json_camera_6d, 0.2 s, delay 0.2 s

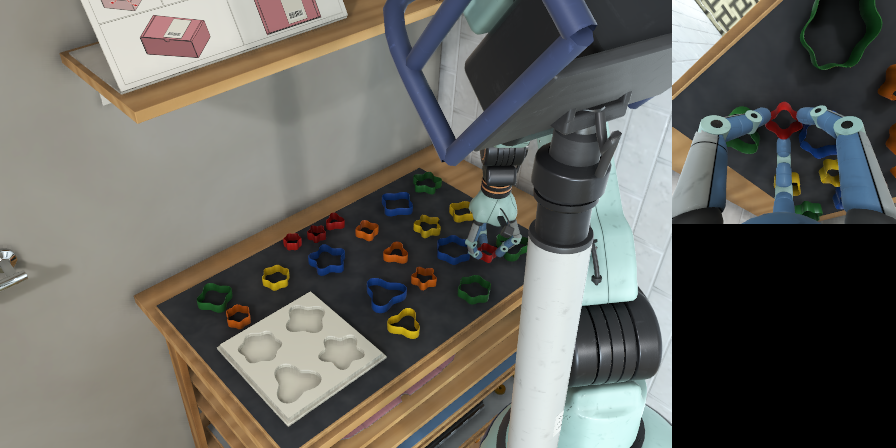R 322 51 1398, 3 79 62, -91 -23 33, 36, tips 0 -26 146, 22 13 146, -23 13 146. Base. Camera 1823, -3 -79 -62
{"arm": {"position": [0.322, 0.051, 1.398], "rotation": [-0.403, 0.574, -0.713, -0.915, -0.229, 0.332], "gripper": 0.036, "thumb": [0.000, -0.026, 0.146], "index": [0.022, 0.013, 0.146], "middle": [-0.023, 0.013, 0.146]}, "base": [0.000, 0.000, 0.000]}

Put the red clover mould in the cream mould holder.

{"arm": {"position": [0.298, 0.036, 1.374], "rotation": [-0.374, 0.582, -0.722, -0.927, -0.212, 0.310], "gripper": 0.021, "thumb": [0.000, -0.023, 0.145], "index": [0.018, 0.012, 0.145], "middle": [-0.018, 0.010, 0.145]}, "base": [0.000, 0.000, 0.000]}
